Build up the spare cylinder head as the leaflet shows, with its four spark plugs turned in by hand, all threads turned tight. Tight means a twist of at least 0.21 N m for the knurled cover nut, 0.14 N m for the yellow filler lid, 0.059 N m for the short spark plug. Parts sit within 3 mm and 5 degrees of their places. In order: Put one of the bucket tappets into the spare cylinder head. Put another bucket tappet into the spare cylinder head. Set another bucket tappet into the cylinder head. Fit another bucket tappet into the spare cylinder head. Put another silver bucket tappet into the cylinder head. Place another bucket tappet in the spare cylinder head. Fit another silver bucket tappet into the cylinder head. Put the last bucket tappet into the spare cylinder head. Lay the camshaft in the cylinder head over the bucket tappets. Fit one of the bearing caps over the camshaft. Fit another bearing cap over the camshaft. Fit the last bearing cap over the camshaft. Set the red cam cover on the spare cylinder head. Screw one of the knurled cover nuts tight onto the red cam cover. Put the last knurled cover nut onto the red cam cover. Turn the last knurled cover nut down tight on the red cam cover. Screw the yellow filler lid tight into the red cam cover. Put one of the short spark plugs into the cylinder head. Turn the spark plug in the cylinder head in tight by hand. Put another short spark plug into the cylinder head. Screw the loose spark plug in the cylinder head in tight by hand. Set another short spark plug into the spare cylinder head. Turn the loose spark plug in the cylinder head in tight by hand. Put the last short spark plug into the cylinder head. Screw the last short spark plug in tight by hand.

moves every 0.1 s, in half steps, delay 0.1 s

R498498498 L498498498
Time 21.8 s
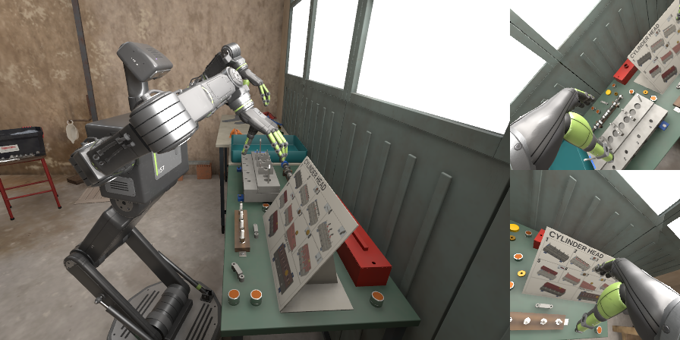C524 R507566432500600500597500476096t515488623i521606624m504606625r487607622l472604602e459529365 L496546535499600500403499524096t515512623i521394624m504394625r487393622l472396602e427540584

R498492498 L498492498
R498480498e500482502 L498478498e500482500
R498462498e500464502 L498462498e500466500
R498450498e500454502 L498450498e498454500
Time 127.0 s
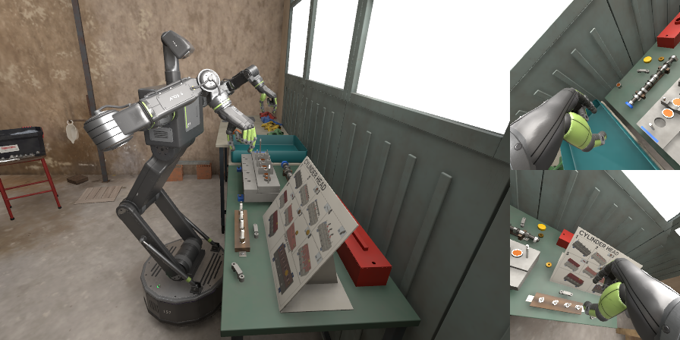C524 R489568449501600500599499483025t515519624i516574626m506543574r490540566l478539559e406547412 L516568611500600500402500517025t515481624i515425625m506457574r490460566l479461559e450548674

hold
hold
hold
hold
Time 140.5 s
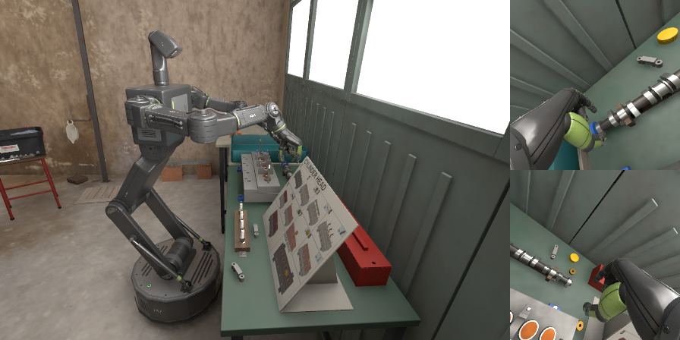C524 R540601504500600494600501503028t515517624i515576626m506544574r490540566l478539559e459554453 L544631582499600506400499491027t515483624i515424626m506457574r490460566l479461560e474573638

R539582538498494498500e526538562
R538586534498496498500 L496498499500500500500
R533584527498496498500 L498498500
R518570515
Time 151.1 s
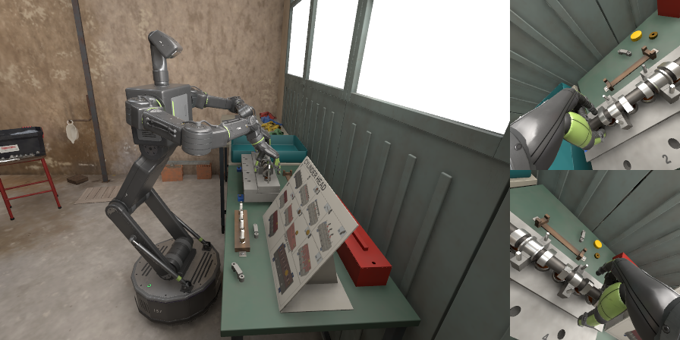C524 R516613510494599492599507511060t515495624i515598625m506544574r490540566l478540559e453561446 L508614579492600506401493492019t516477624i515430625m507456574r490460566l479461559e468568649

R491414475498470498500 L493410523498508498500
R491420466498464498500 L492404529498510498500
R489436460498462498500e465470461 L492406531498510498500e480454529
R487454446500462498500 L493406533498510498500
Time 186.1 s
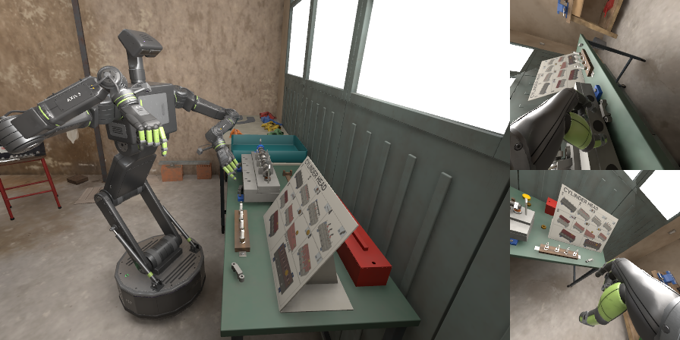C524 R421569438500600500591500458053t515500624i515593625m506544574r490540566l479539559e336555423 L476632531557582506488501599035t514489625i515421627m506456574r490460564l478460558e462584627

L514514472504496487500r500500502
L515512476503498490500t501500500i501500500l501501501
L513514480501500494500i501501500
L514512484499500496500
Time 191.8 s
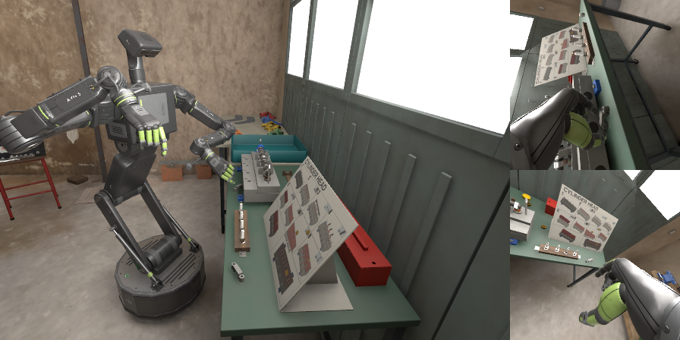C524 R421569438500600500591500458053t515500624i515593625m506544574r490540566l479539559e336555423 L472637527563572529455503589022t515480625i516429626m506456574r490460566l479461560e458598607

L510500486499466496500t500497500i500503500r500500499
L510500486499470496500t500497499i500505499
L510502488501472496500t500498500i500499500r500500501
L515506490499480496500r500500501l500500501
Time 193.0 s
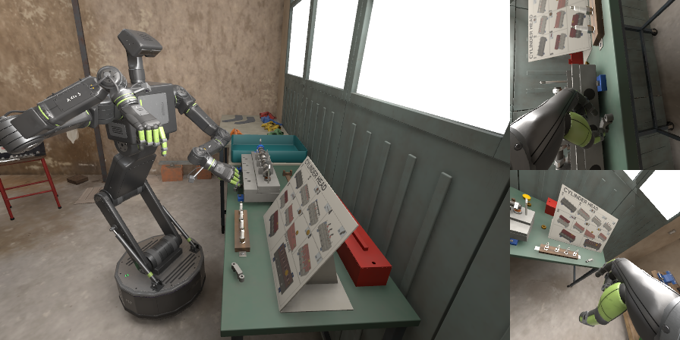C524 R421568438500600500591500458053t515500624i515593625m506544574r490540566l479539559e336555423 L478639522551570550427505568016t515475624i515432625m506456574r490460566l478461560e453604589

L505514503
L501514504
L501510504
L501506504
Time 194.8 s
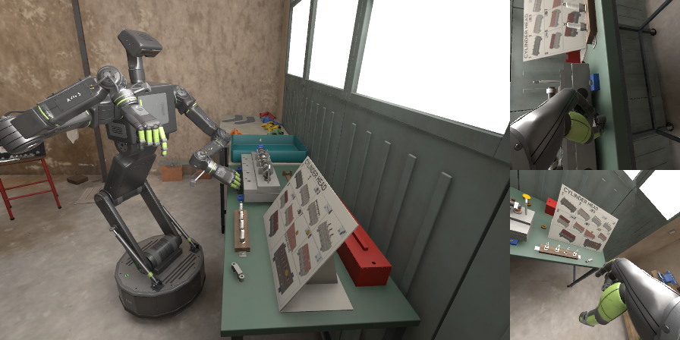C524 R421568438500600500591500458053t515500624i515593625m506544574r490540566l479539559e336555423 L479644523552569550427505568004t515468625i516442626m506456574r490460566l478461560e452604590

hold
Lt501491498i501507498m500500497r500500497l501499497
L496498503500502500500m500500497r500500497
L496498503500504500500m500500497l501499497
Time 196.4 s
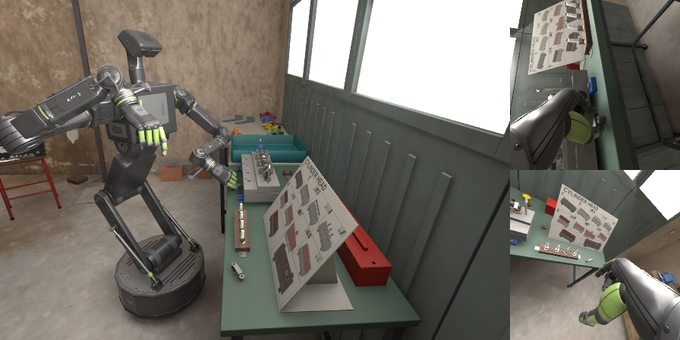C524 R421569438500600500591500458053t515500624i515593625m506544574r490540566l479539559e336555423 L476644524562570537444506582003t515467624i516443626m506455563r490458556l478458551e455603599

L487498508500524500500
L493496505500516500500
L494498503500510500500
L496498503
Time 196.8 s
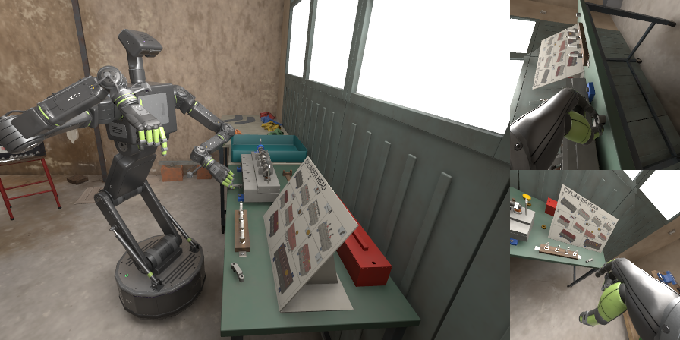C524 R421568438500600500591500458053t515500624i515593625m506544574r490540566l479539559e336555423 L474644525568569525460505592003t515467624i516443626m506455563r490458556l478458551e457600606

L497498505500504500500
L499498504500504500500
L499498504500504500500
L496498503500504500500
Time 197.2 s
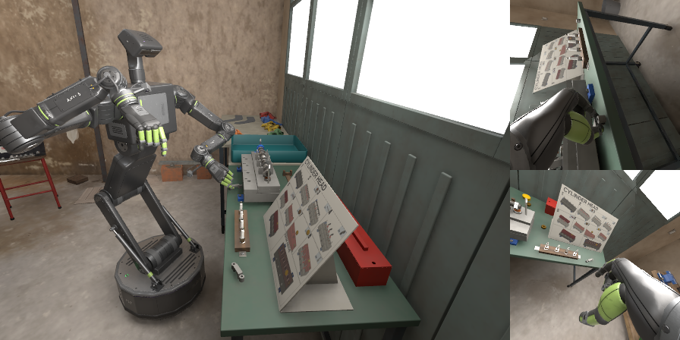C524 R421569438500600500591500458053t515500624i515593625m506544574r490540566l479539559e336555423 L473644525568569523463505593003t515467624i516443626m506455563r490458556l478458551e457599608

L496498503500504500500
L496498503498504500500
hold
L498498502500502500500
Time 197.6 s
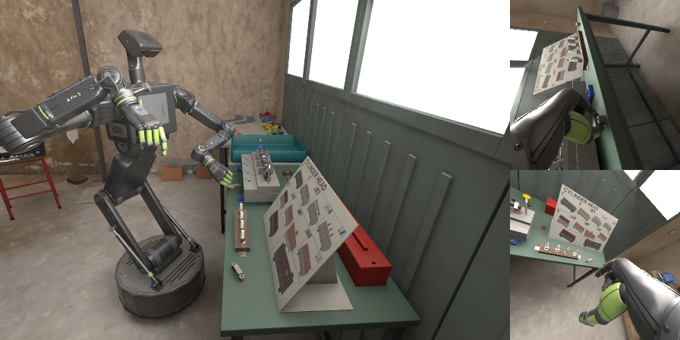C524 R421568438500600500591500458053t515500624i515593625m506544574r490540566l479539559e336555423 L473644525569569520467506594003t515467624i516443626m506455563r490458556l478458551e457599609

hold
hold
Lt501496499i501504499
Lt501500500i500501500
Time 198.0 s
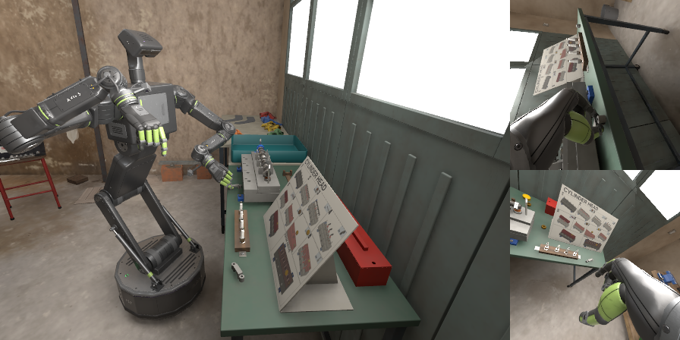C524 R421568438500600500591500458053t515500624i515593625m506544574r490540566l479539559e336555423 L473644525569569520467505594003t515467624i516442626m506455563r490458556l478458551e457598610

Lt500502500i500498500
Lt499504500i499496500
Lt499510500i499488500m500500502r500501502l500501501
Lt500511500i499487500m500502506r500501504l500501503
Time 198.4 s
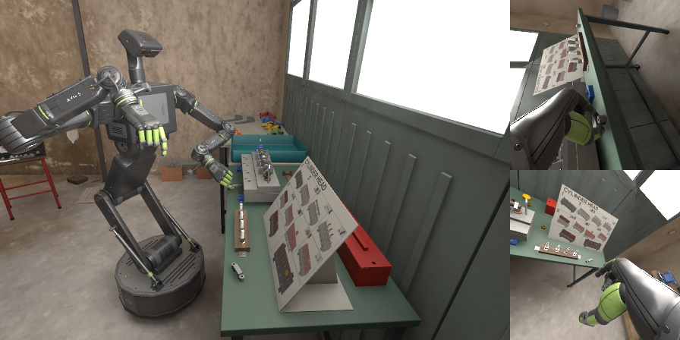C524 R421568438500600500591500458053t515500624i515593625m506544574r490540566l479539559e336555423 L473644525569569520467505594008t515470624i516440626m506455563r490458556l478458551e457598610

Lt500506500i499491500m500501504l500501503
Lm500501507r500501506l501502506
Lm500500505r500501505l500501503
Lm500500505r500501505l500500503
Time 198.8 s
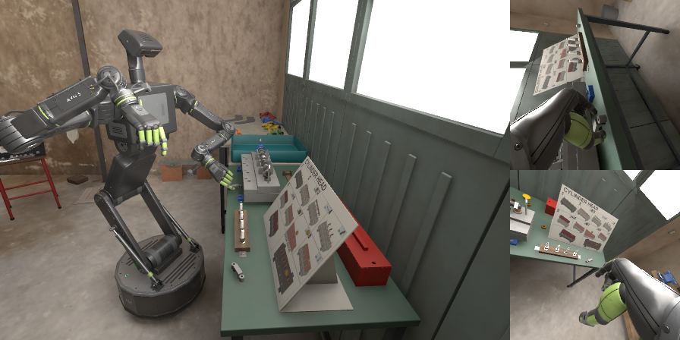C524 R421568438500600500591500458053t515500624i515593625m506544574r490540566l479539559e336555423 L473644525569569520467505594020t515478624i515429626m507456569r490459562l478460556e457598610

Lr500500502l500500502
Lm500500502r500500502
L498492502
L496482503l501500501
L492470501
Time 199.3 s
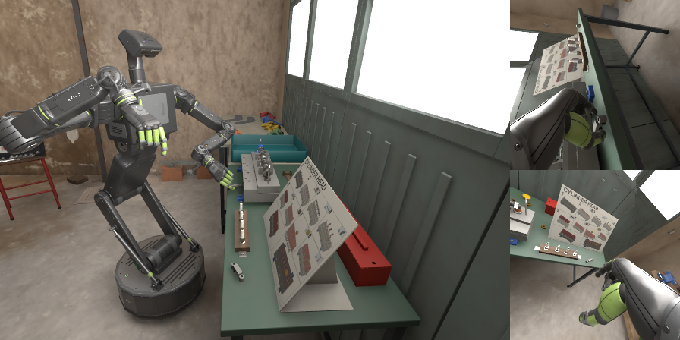C524 R421568438500600500591500458053t515500624i515593625m506544574r490540566l479539559e336555423 L472643525569569520467505594020t515478624i515429626m507457573r490460566l478461559e458598610

L490458499
L492462497
hold
L498496502
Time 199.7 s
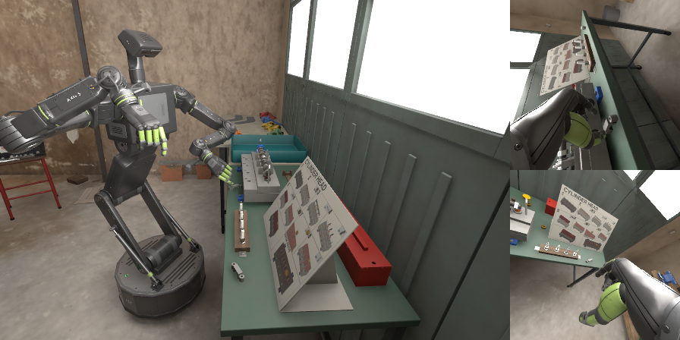C524 R421568438500600500591500458053t515500624i515593625m506544574r490540566l479539559e336555423 L471637524569569520467506594020t515478624i515429626m507457574r490460566l479461559e459597609

L499498504
hold
Ri500501500m500500501 L498498502
Rt500497500i502504500m499501512
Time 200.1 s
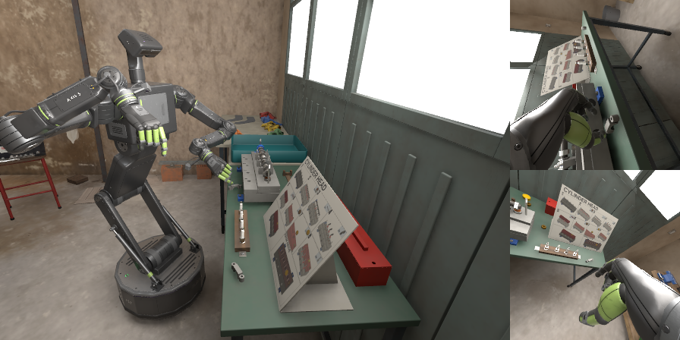C524 R421568438500600500591500458053t515500624i515593625m506544574r490540566l479539559e336555423 L471636524569569520467505594020t515478624i515429626m507457574r490460566l479461559e459597608

Rt500493500i505508500m498510532
Rt500489499i506510499m499538547
Rt500490499i506507500m501559539
Ri505505499m502546520
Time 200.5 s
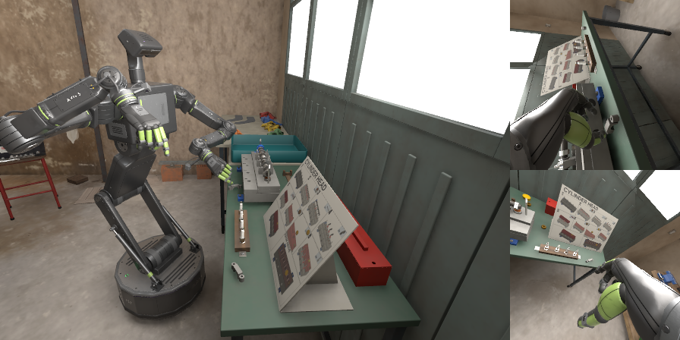C524 R421568438500600500591500458076t515492624i520602625m504563615r490540566l479539559e336555423 L471636524569569520467505594020t515478624i515429626m507457574r490460566l479461559e459597608

Rm502527502
Rm500512499
Ri500502499
hold
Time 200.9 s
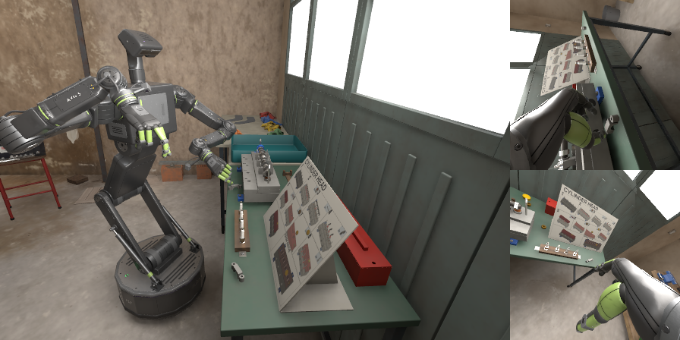C524 R421568438500600500591500458096t515488623i524604625m506604625r490540566l479539559e336555423 L471636524569569520467505594020t515478624i515429626m507457574r490460566l479461559e459597608

Rm500501500
hold
R501498504t500508502i500498500m500495500 L500496502
R506504513498492500500t500517502i500491500m500488500 L501472508498498502500
R512514525498482500500t500516501m500488500 L502444514499496504500e517474504
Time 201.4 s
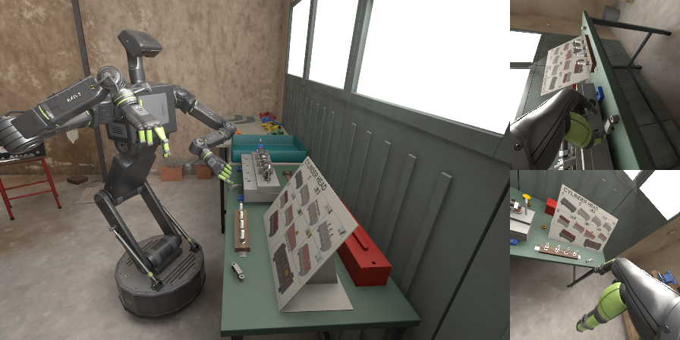C524 R421569438500600500591500458096t515489623i523601626m506605625r490540566l479539559e336555423 L471635524569569520467505594020t515478624i515429626m507457574r490460566l479461559e459597608

R520522538496474501500t500511500m500488500 L511430533495488511500
R525528545496468501500t500509499i501494499m500488500 L518430554495482519500
R527530551494464501500t500512500i501490500m500488500 L521432564493478521500
R527530551494464501500t500513500i500489500m500488500 L522434566491478522500
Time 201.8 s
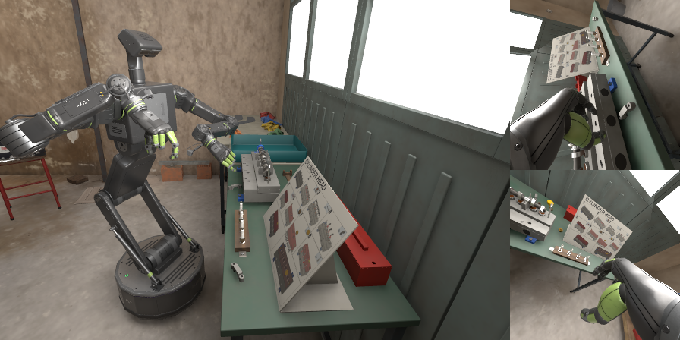C524 R426574446499600497598500478066t515508624i524590626m506588625r490540566l479539559e339557423 L473621533559577524458505590020t515478624i515429626m507457574r490460566l479461559e462591613

R527530549496464499500t500512500i500489500m500488500 L522434568489476522500
R527530549496464499500t500503500i500489500m500493500 L520434566489476522500e506456554
R527530549496464499500t500502500i500495500m500495500 L520434566489478520500
R527530549496464499500t500498500m501500500 L522434568487478520500
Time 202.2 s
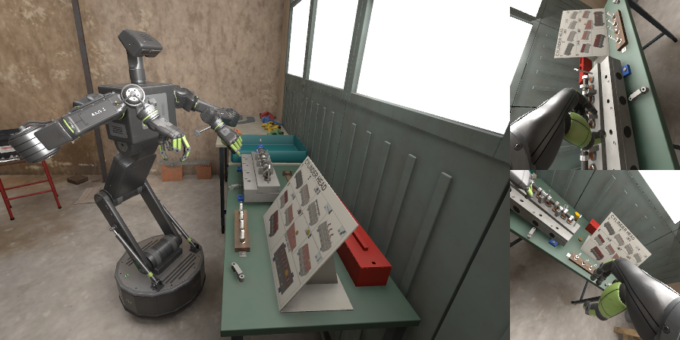C524 R433582456501600493600500506041t515519624i524576626m506575625r490540566l479539559e346562423 L477607547542587526442504581020t515478624i515429626m507457574r490460566l479461559e463583625

R527530547496464499500t500504499i500499499m500497499r500500499 L522436568487476520500
R527532549495464497500t500502500i500497500m500498500r499500500 L522436568484476518500
R525532547495466497500t500503500i500497500m500498500 L520438568484476518500
R525530547495466497500 L520436568484476516500
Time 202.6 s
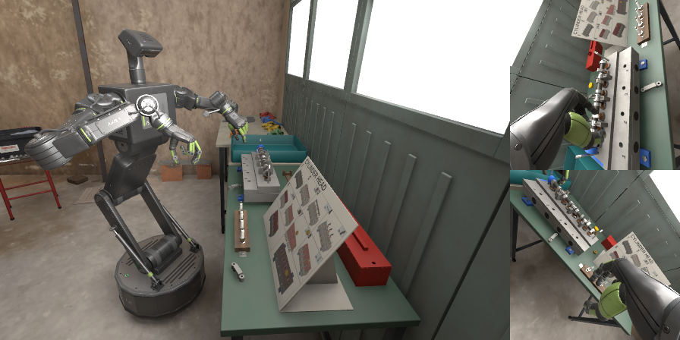C524 R439589466504599490595499533037t515521624i524573625m506573625r490540566l479539559e354567424 L482594561524595521428503569020t515478624i515429626m507457574r490460566l479461559e460574638

R525530547495464497500 L520434568484476516500
R525530545495464497500 L520436568482478517500
R525530545495464497500t500499500 L520436570480478515500
R527530545497464496500 L518438568482476513500
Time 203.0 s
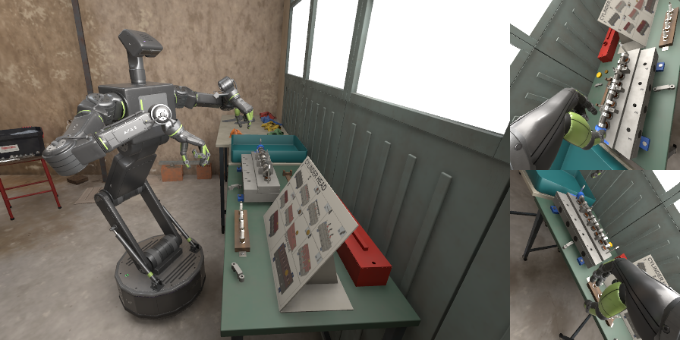C524 R445595475509599488584499554035t515522624i524572626m506572625r490540566l479539559e362572426 L485582574510599513418501557020t515478624i515429626m507457574r490460566l479461559e454565651

R527532547497464496500 L515444561484478512500
R525532545497466494500 L511456547485484510500
R525530545497464494500 L506474527493490505500
R524530543497464494500 L501490508
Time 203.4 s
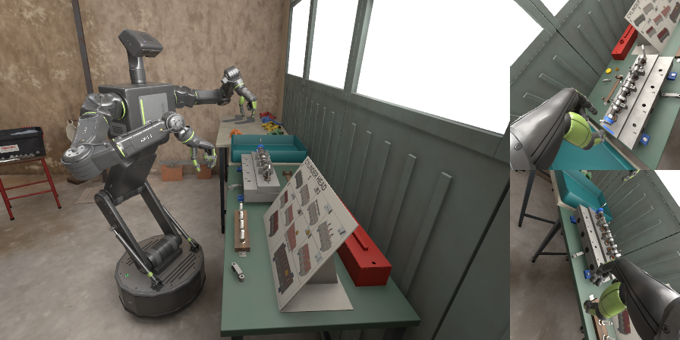C524 R452603487515598489564499577036t515521624i524572626m506572625r490540566l479539559e371578430 L489570587500600500409500542020t515478624i515429626m507457574r490460566l479461559e446558661

R524532543499464494500
R524532543499466494500 L498498498
R524530543499466494500
R524530543499464494500
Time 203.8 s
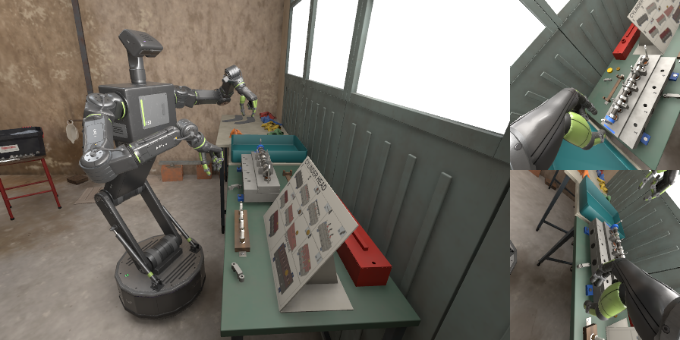C524 R457610495521598492544498590036t515521624i524572626m506572625r490540566l479539559e379582436 L489569587499600500409499542020t515478624i515429626m507457574r490460566l479461559e446558661

R524530543499464494500
R526530543499464494500e543508532
R526530543499464494500
R526530543501466494500
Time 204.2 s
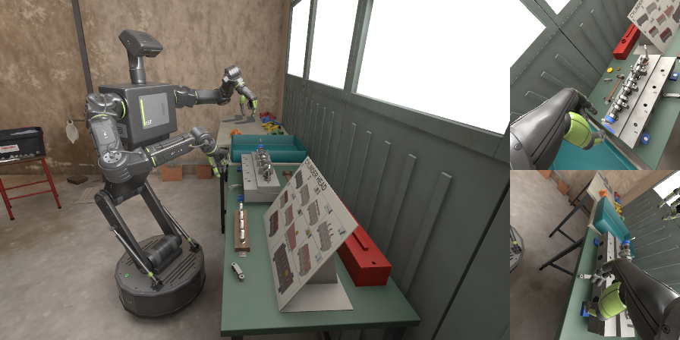C524 R465618506526596498515498599036t515521624i524572626m506572625r490540566l479539559e388585443 L489569588500600500409500542020t515478624i515429626m507457574r490460566l479461559e446558661

R524530543501464496500
R524530543501464494500
R526530543501464494500
R526532541501464494500
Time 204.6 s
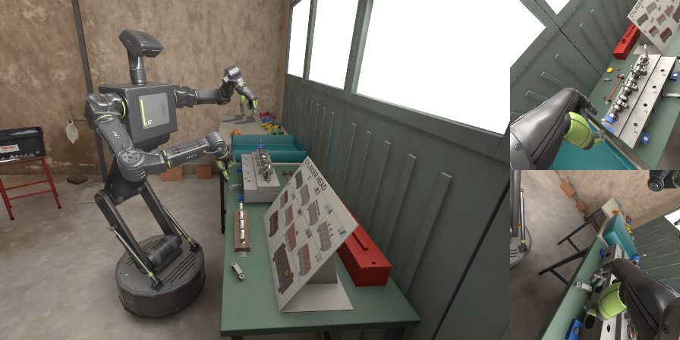C524 R470624515529596505491497600036t515521624i524572626m506572625r490540566l479539559e397588452 L489569588499600500409499542020t515478624i515429626m507457574r490460566l479461559e446558661

R526534541503466493500
R524540539503468495500
R516546528501476496500
R508544513499488496500
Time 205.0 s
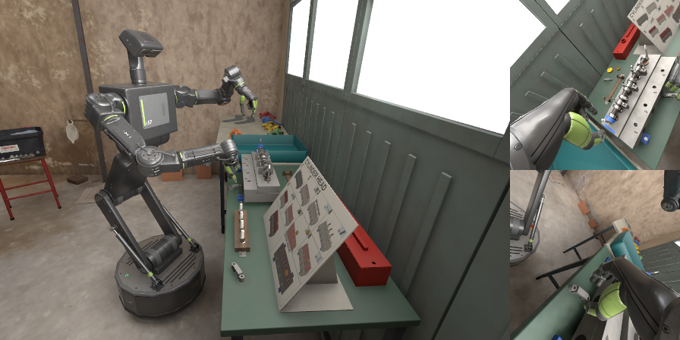C524 R477634526529594516463496593036t515521624i524572626m506572625r490540566l479539559e406590464 L489569588500600500409499542020t515478624i515429626m507457574r490460566l479461559e446558661

R501528504500496498500
R498508500
hold
hold
hold
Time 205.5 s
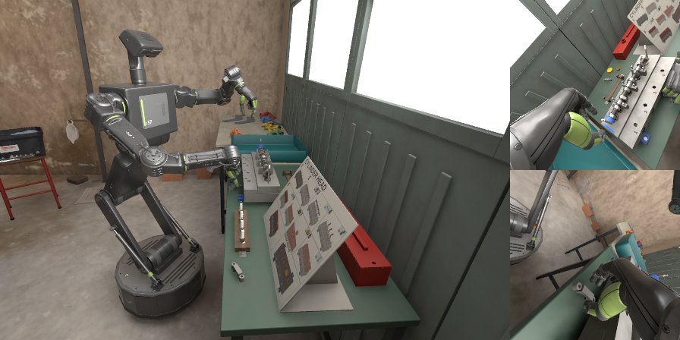C524 R478639527530594517460497592036t515521624i524572626m506572625r490540566l479539559e408592469 L489569587500600500409500542020t515478624i515429626m507457574r490460566l479461559e446558661

hold
R497498496 L495498497
R497496494
L495498497
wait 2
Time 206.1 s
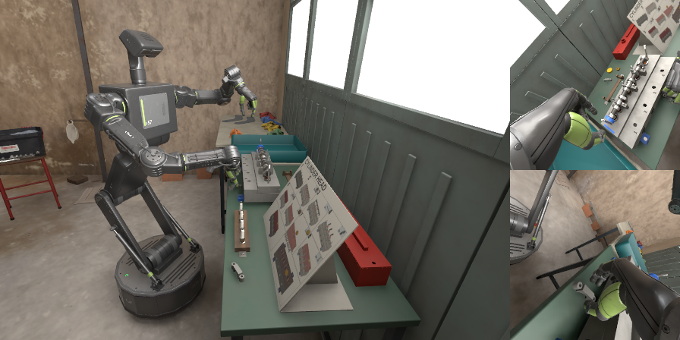C524 R478639526530594516460497592036t515521624i524572626m506572625r490540566l479539559e408591468 L489569587500600500409500542020t515478624i515429626m507457574r490460566l479461559e446558661

R496502501t500505500i500495500m500496500
R498506498i500494500m500495500
R498514498i500494500
R498516498t500504500i500494500m500495500
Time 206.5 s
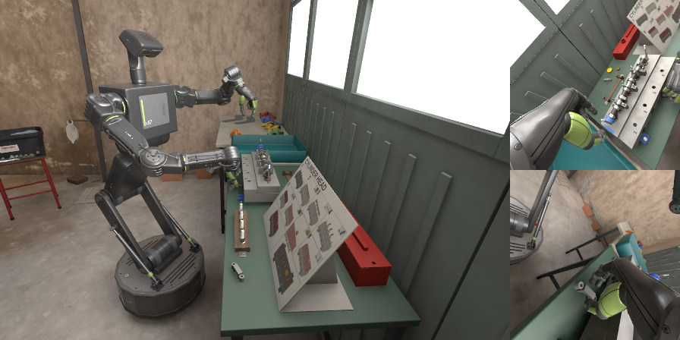C524 R478640526530594516460497592028t515525624i524568626m506569625r490540566l479539559e408592469 L489569587500600500409500542020t515478624i515429626m507457574r490460566l479461559e446558661

R496510501t500504500i500494500m500495500
Rt500504500i500494500m500495500
Rt500504500i500494500m500495500
Rt500504500i500494500m500495500
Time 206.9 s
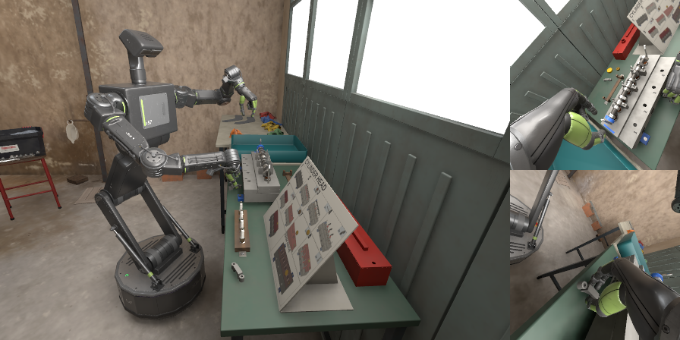C524 R477643526530594516460497592018t515529624i524561626m506563625r490540566l479539559e407593469 L489569587499600500409499542020t515478624i515429626m507457574r490460566l479461559e446558661

Rt500504500i500494500m500495500
Rt500505500m500495500
Rt500499500i500499499m500495500
Rt500503499i499496499m500499500
